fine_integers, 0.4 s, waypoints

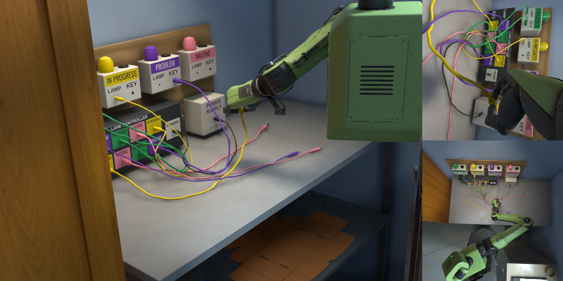R 394 -432 985, 16 -78 -60, 98 21 -2, 3, tips 18 34 105, 20 59 108, 6 45 62, -10 43 56. Base. Camera 98 1000 1455, 25 -90 -36, -97 -24 -6
39387,-43234,98486,14506,18220,-7438,312,1774,3391,10549,2048,5875,10787,648,4532,6243,-994,4294,5558,0,0,0

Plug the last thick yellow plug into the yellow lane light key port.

41900,-40531,101155,12004,18928,-7122,0,1834,3940,10265,2005,5010,10312,652,4457,6307,-992,4297,5550,16,0,5
